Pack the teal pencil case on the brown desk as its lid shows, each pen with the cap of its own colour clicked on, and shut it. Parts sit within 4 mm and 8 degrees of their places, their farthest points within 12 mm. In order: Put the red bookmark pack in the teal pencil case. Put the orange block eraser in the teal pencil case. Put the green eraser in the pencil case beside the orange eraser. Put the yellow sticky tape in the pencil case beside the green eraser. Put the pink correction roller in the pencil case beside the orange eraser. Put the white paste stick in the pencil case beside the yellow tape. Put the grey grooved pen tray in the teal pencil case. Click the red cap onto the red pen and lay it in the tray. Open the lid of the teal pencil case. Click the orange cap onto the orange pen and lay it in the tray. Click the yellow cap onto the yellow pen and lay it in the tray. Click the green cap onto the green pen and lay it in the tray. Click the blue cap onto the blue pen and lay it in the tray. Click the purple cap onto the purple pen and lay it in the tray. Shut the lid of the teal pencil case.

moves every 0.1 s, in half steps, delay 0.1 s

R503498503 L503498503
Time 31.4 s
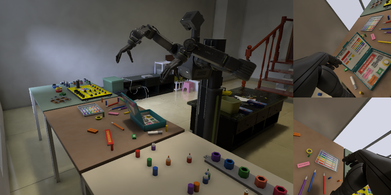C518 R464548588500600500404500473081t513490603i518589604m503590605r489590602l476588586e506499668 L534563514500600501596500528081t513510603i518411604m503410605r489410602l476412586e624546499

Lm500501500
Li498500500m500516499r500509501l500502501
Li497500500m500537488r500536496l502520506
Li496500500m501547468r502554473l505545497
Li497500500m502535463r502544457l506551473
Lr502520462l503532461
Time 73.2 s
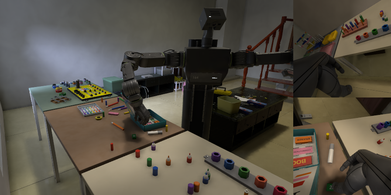C518 R492610478472591530592534482018t513518605i513561605m506536562r492534555l482533550e480541537 L669578447500600499525501597019t512483604i513439605m505463562r492466555l482468550e717533533

R460528508466438458500
R471528506464448465500
R482524507468460472500
R491520505475470480500
R495512504484482487500
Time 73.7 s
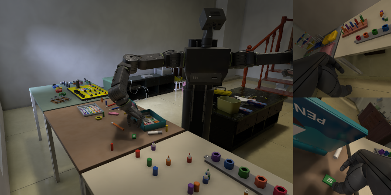C518 R486615478490599503599510510018t513518605i513561605m506536562r492534555l482533550e477546541 L669578447500600499525501597019t512483604i513439605m505463562r492466555l482468550e717533533

hold
R500502503496496498500
hold
hold
hold
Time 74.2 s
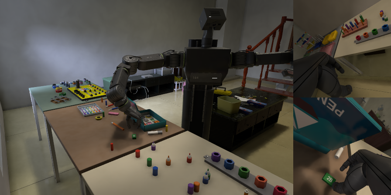C518 R486616478492600499599508514018t513518605i513561605m506536562r492534555l482533550e477546542 L669578447500600499525501597019t512483604i513439605m505463562r492466555l482468550e717533533

R501498502
hold
R504498502
hold
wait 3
R500512503
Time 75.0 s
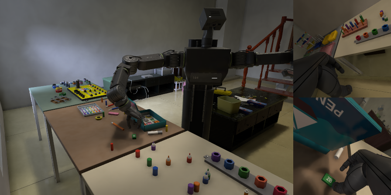C518 R487616478492600499599508514018t513518605i513561605m506536562r492534555l482533550e477546542 L669578447500600499525501597019t512483604i513439605m505463562r492466555l482468550e717533533

R500528503
R500548503
R501560502
R501558502500500500500
R503548503
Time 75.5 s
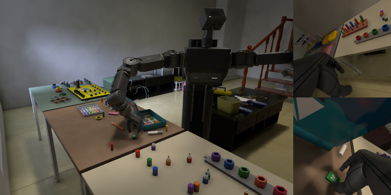C518 R487625478492600499599508514018t513518605i513561605m506536562r492534555l482533550e478550540 L669578447500600499525501597019t512483604i513439605m505463562r492466555l482468550e717533533

R501530504
hold
R500504503
hold
hold
Rt500503500i500497500
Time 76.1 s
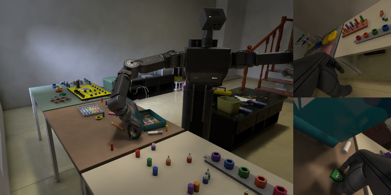C518 R487628479492600499599508514017t513519605i513561605m506536562r492534555l482533550e479552539 L669578447500600499525501597019t512483604i513439605m505463562r492466555l482468550e717533533

Rt500508500i500492500
Rt500502500i500498500
Rt500507498i501493498m500500499r500500499l500500499
Rt501511497i502488497m500500497r500500497l500500498
Rt501512497i502488497l501500498
R501494502m500500497l501500498
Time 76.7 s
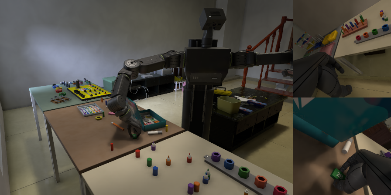C518 R487629479492600499599508514007t513525604i513554605m506536561r492534554l482533549e479552539 L669578447500600499525501597019t512483604i513439605m505463562r492466555l482468550e717533533

R500480503m500500497r500500498l501500498e499484498
R500462503500502500500r500500498
R501444489500508500500m500500497r500500498l500500498
R501434467501514502500r500500498l500500498
R503432424501522502500
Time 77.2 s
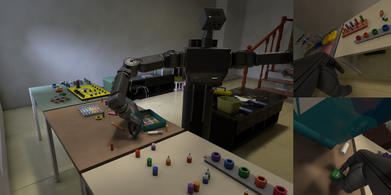C518 R487623478492600499599508512007t513526604i514553605m506536556r492534551l483533546e478549539 L669578447500600499525501597019t512483604i513439605m505463562r492466555l482468550e717533533

R507430388503528503500m500500498r500500498l500501498e567490406
R518422377503532503500e585476393
R531406386501534504500e590448399 Le500498500
R544386428500534506500m500501499r499501499l500501499e540418455
R554374480500534506500e487404522
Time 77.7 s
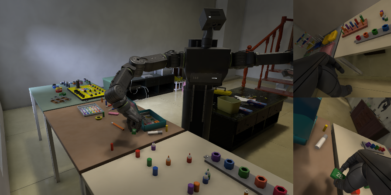C518 R490609458491600503599509493007t513526604i514553605m506537554r492534548l482534544e491542523 L669578447500600499525501597019t512483604i513439605m505463562r492466555l482468550e717533533

R562374542501534504500e435412590
R567380587501532502500e414438624
R566390604501530502500m500500499r500501499
R562402602501526502500
R552418579501522502500
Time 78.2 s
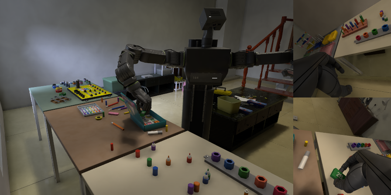C518 R501586467489599506595513472007t513526604i514553605m506537553r491535547l482535543e478528544 L669578447500600499525501597019t512483604i513439605m505463562r492466555l482468550e716533533

R540436553500518500500
R525458529500512500500
hold
hold
R501496504502502499500
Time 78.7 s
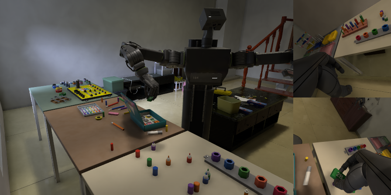C518 R507575476489599507592513462007t513526604i514553605m506537553r491536547l482535543e475527551 L669578447500600499525501597019t512483604i513439605m505463562r492466555l482468550e716533533

R500498503
hold
hold
B498500494
B496500483
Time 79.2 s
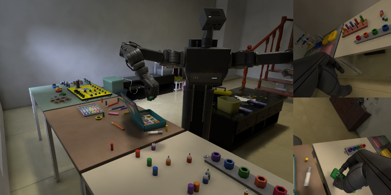C518 R507575476489599508591513461007t513526604i514553605m506537553r491536547l482535543e474527552 L668578447500600499526501597019t512483604i513439605m505463562r492466555l482468550e716533533

B492500469
B489501456
B486501445
B484501436
B481501428
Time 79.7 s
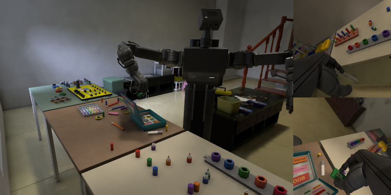C518 R490575499491599510584513447007t513526604i514553605m506537553r491536547l482535543e471527579 L645578443500600499541501591019t512483604i513439605m505463562r492466555l482468550e706533520

B480502423
B480502421
B480502421
B481502424
B482502429
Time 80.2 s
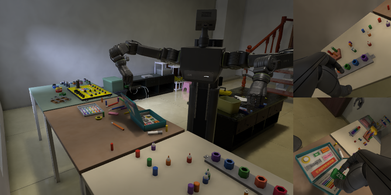C518 R471575543494599512566513426007t513526604i514553605m506537553r491536547l482535543e475527625 L604578447500600499565501576019t512483604i513439605m505463562r492466555l482468550e684533503

B484502436
B486501445
Rt502510497 B489501457
B492500470
B496500484
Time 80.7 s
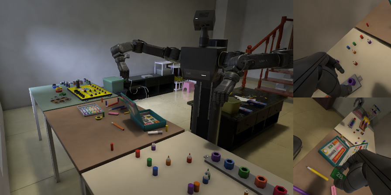C518 R466575573496599512551513415007t514526604i514554605m506537553r491536547l482535543e484527653 L579578455500600499578501563019t512483604i513439605m505463562r492466555l482468550e668533495

hold
hold
hold
hold
hold
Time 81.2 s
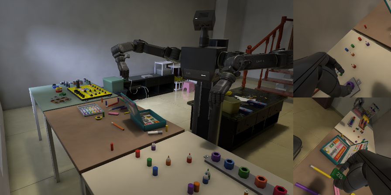C518 R466575574496599513550513415007t514526604i514554605m506537553r491536547l482535543e485527654 L578578455500600500578501562019t512483604i513439605m505463562r492466555l482468550e668533495

hold
hold
hold
R509506492500508500500
R521514482503520500500
R541530462504536499500
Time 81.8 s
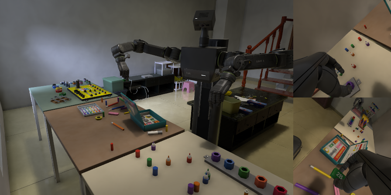C518 R467576573497599513547513413007t514526604i514554605m506537553r491536547l482535543e485527654 L578578455500600500578501562019t512483604i513439605m505463562r492466555l482468550e668533495

R557542443506550500500e495500478
R578554422507564499500e490502461
R592562408507574499500e488496437
R601566397507580496500e488490413
R607568392506582495500e490490390
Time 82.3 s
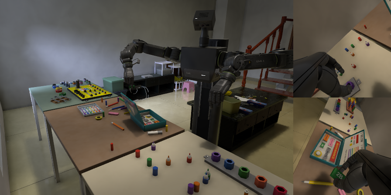C518 R481587559504598520508519402007t514526604i514554605m506537553r491536547l482535543e483526646 L578578455500600499578501562019t512483604i513439605m505463562r492466555l482468550e668533495

R607570392505584493500e497488371
R607570395505586493500e505490356
R600570401503586495500e515494349
R592570408502588493500e524506350
R580572421502588493500e527518366
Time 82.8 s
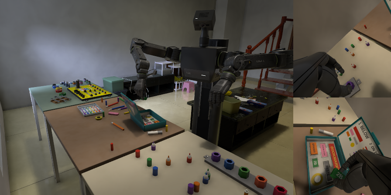C518 R501600539519596518455525414007t514526604i514554605m506537552r491536547l482535543e484524619 L578578455500600500578501562019t512483604i513439605m505463562r492466555l482468550e668533495

R566570435501586492500e529530383
R547564457501578492500e527534406
R529558472499568493500t500509498r500501500
R514550488499550496500
R506542498500532497500
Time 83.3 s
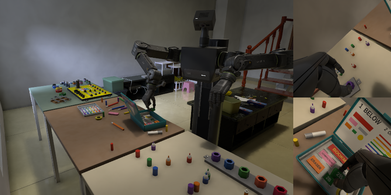C518 R510613529531595506421529447007t514526604i514554605m506537553r491536547l482535543e489530602 L578578455499600500578501562019t512483604i513439605m505463562r492466555l482468550e668533495

R501528502
hold
R500506503
hold
hold
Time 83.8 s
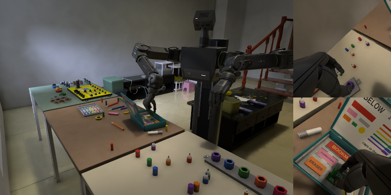C518 R511617529532595505417530452007t514526604i514554605m506537552r491536547l482535543e489532600 L578578455499600500578501562019t512483604i513439605m505463562r492466555l482468550e668533495

hold
R500498503
hold
R498498504
hold
R498498504
R498498504
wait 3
R503510503504502502500
R505522503507504502500
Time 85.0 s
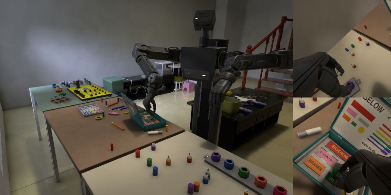C518 R510617529532595505417530452007t514526604i514554605m506537552r491536547l482535543e489532600 L578578455499600500578501562019t512483604i513439605m505463562r492466555l482468550e668533495

R507538505507504502500
R507544505
R504542505
R501534504
R501522504e503510492
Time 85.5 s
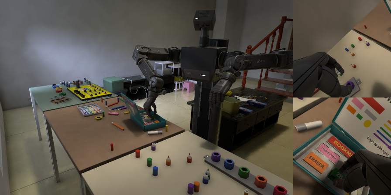C518 R511624530531595507416531455007t514526604i514554605m506537553r491536547l482535543e490537597 L578578455499600500578501562019t512483604i513439605m505463562r492466555l482468550e668533495

hold
R500504506
R498500507501500502500
R498502504512500508500
R500504497522500513500
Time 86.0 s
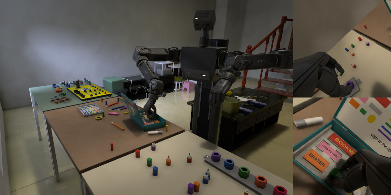C518 R511626530530595508416531455007t514526604i514554605m506537553r491536547l482535543e491537596 L578578455499600500578501562019t512483604i513439605m505463562r492466555l482468550e668533495

R499504496520500511500
R499502496514500507500
hold
hold
hold
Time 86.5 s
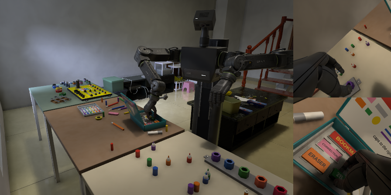C518 R511627530525595517414530458007t513525604i514553605m506537552r491536547l482535543e494537591 L578578455499600500578501562019t512483604i513439605m505463562r492466555l482468550e668533495

hold
hold
hold
hold
hold
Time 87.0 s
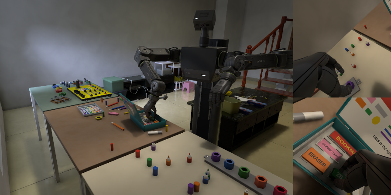C518 R511627530525595517414530458007t513525604i514553605m506537552r491536547l482535543e494537591 L578578455499600500578501562019t512483604i513439605m505463562r492466555l482468550e668533495

hold
Rt501508498i500493498
Rt500503499i500498499
Rt500499500i500501500
Rt500499500i501501500
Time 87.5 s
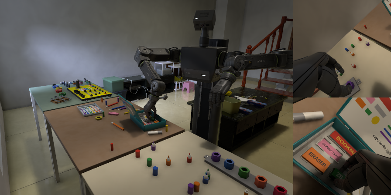C518 R511627530525595517414530458008t513525604i513554605m506537552r491536547l482535543e494537591 L578578455499600500578501562019t512483604i513439605m505463562r492466555l482468550e668533495

Rt500498500i500501500
Ri500501500
R500496503
R500482503t500499500m500500501r500500501l500500501
R498464501t500498500m500499505r500498503l500500502
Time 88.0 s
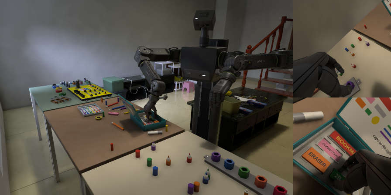C518 R511627530525595517414530458011t513523604i513556605m506537553r491536547l482535543e494537591 L578578455499600500578501562019t512483604i513439605m505463562r492466555l482468550e668533495

R499442498i500501500m500499507r500497504l500499502
R496428501502500499500r500499504l501498505e497456515
R486428523503500492500i499501500m499500505r500500503
R469438556508500482500r500500503l500500503
R442452589513500473500l500500502
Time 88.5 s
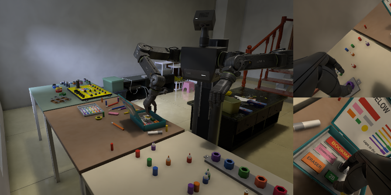C518 R510615531527595518415532458013t513521604i513557605m505536561r492534553l482533548e491529597 L578578454499600500578501562019t512483604i513439605m505463562r492466555l482468550e668533495

R418464610517500467500r500500502
R392474614515500469500e455504623
R373480604512500474500r500500501e464512615
R357486579504502486500e476514589
R344490552497502500500e485514563
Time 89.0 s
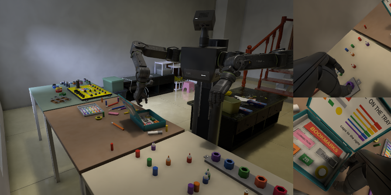C518 R492609550544586526423551462013t513521604i513557605m505536562r492534555l482533550e483530620 L578578455499600500578501562019t512483604i513439605m505463562r492466555l482468550e668533495

R338492518490502516500e494512529
R338494489485502529500e498512501
R342494464482500537500e502516475
R347494447478502542500e505518456
R352494435477500546500e509522442
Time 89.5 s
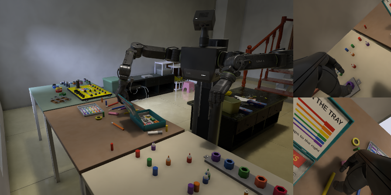C518 R460608551534592519417539460013t513521604i513557605m505536562r492534555l482533550e482532621 L578578455499600500578501562019t512483604i513439605m505463562r492466555l482468550e668533495

R358494430475502548500
R369492434475500545500
R382490446477500541500
R405490463482500531500
R429492482488500523500
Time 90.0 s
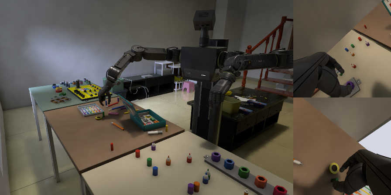C518 R431607537506600503410507457013t513521604i513557605m505536562r492534555l482533550e484538611 L578578455500600500578501562019t512483604i513439605m505463562r492466555l482468550e668533495

R457494493
hold
hold
R500500500
R501500502498500501500
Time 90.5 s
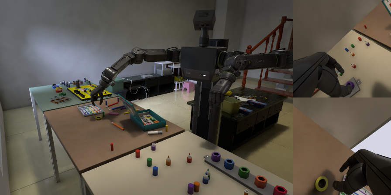C518 R425606536500600501410500457013t513521604i513557605m505536562r492534555l482533550e485540608 L578578455499600500578501562019t512483604i513439605m505463562r492466555l482468550e668533495

hold
hold
hold
Rt500497501i500505501m500500504
Rt500487502i501514502m499503518
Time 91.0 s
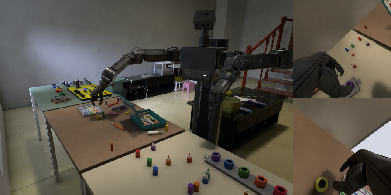C518 R425606536500600500410500457014t513520604i513559605m505536562r492534555l482533550e485540609 L578578455499600500578501562019t512483604i513439605m505463562r492466555l482468550e668533495

Rt500477501i503523501m499521536
Rt500474498i506525498m500542537
Rt500480497m501549524
Ri504509498m501532507
Rm501517500
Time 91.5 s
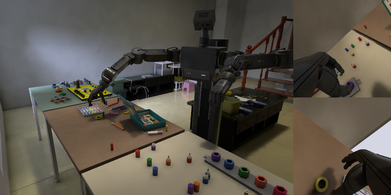C518 R425606536500600500410500456081t513490604i519588604m505583606r492534555l482533550e485540609 L578578455499600500578501562019t512483604i513439605m505463562r492466555l482468550e668533495

hold
Rt500502501i501494501m500496500
R501504502t500508501i500489501m500488500
R503510500t500511501i500488500m500487500
R504516502t500512501i500489500m500489500
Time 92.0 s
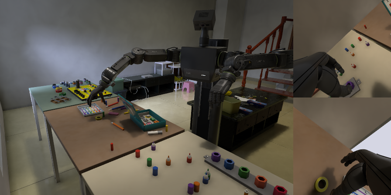C518 R425607536500600500410500456071t512495604i520579605m505578605r492534555l482533550e485541608 L578578455499600500578501562019t512483604i513439605m505463562r492466555l482468550e668533495

R504518502i500495500m500495500
R503520503i500496500m500497500
R501520502t500503498
R501522502t500505500i500494500m500494499
R503522503t500499499i500500501m500499500
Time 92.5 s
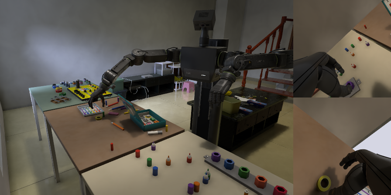C518 R426611536500600500410500456052t513506605i520571605m505571605r492534555l482533550e485543608 L578578455499600500578501562019t512483604i513439605m505463562r492466555l482468550e668533495

R503520503t500501500i500501500
R504522502
R504530502t500501500
R504542502m500501500e508524482
R501556502e513536478
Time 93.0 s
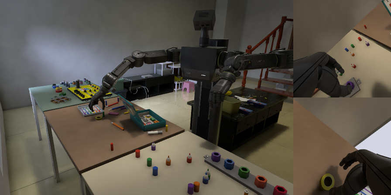C518 R426616536500600500410500456053t513507605i520572605m505572605r492534555l482533550e486546606 L578578455499600500578501562019t512483604i513439605m505463562r492466555l482468550e668533495

R501566502e516544473
R501564502
R503554503
R503534503
hold
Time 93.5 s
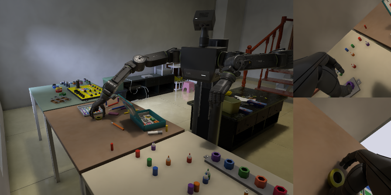C518 R426628536500600500410500456053t513507604i520572605m505572605r492534555l482533550e488554602 L578578455499600500578501562019t512483604i513439605m505463562r492466555l482468550e668533495

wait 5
R503498503
hold
hold
R503498503500498500500
R503498503500494500500
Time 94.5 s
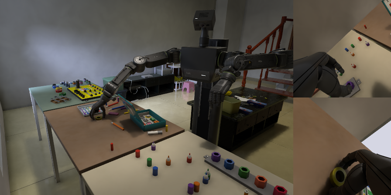C518 R426629536500600500410500456053t513507604i520572605m505572605r492534555l482533550e488554602 L578578455499600500578501562019t512483604i513439605m505463562r492466555l482468550e668533495

R504496502500492500500
R503496503498490501500
R503496503497488500500
R503496503497488500500
R503498503500488500500
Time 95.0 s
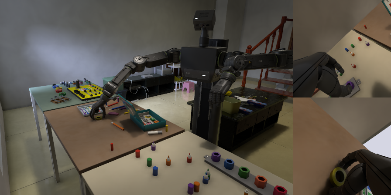C518 R426628536500600500413500450053t513507604i520572605m505572605r492534555l482533550e487554604 L578578455499600500578501562019t512483604i513439605m505463562r492466555l482468550e668533495

R503498503500488500500
R503500503500488500500
R503500503500490500500
R503500503500490500500
R503500503500492500500
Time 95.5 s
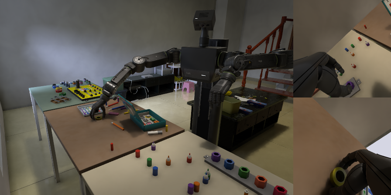C518 R426629536500600500417500444053t513507604i520572605m505572605r492534555l482533550e487555605 L578578455499600500578501562019t512483604i513439605m505463562r492466555l482468550e668533495

R503500503500494500500
R503500503500496500500
hold
R503498503
hold
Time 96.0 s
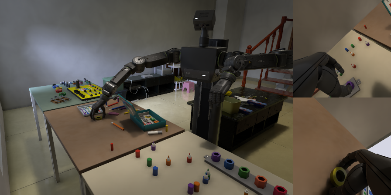C518 R426629536500600500419500442053t513507604i520572605m505572605r492534555l482533550e487555605 L578578455499600500578501562019t512483604i513439605m505463562r492466555l482468550e668533495

hold
Rt500506500i500494500m500494500
Rt500511500i500489500m500489500
Rt500504500i500498500m500498500
Rt500508499i500497500m500497499r500500498l500500499
Rt500499500i500496500m500496500r500500501l500500501
Rt500502500i500498500m500498500r500500501l501500500
